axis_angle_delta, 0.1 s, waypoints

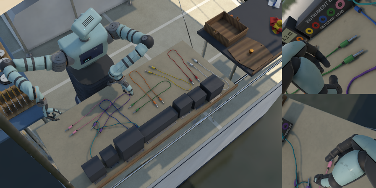R 436 -419 220, 56 66 -50, 17 -68 -71, 18, tips 13 18 105, 13 61 105, 5 37 62. L 484 50 77, 0 0 -100, -93 -37 0, 10, tips 14 -23 90, 15 -55 92, 5 -37 63. Base. Camera 1365 -440 1628, -45 30 -84, 60 80 -3

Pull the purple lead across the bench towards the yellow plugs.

right position: 0.0 0.0 0.0; gripper: 1.9; thumb: 0.0 0.0 0.0; index: 0.0 0.0 0.1; middle: 0.0 0.0 0.0
left position: 0.1 -0.1 -1.0; rotation: -0.86 -0.50 -0.09 0.4; gripper: 1.0; thumb: 0.0 0.0 0.0; index: 0.0 0.0 0.0; middle: 0.0 0.0 0.1
base: 0.0 0.0 0.0
